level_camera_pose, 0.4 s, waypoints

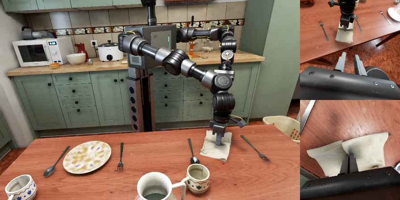R 294 521 643, 1 100 -1, -49 0 -87, 3. L 371 358 880, -34 74 -58, -86 1 51, 26. Camera 535, -2 41 91, 100 5 0
R573630411501600499451500413003 L593589470466574442414501551026

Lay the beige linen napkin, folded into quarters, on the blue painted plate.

R573622411500600499451500413005 L593590470466574442414501551026
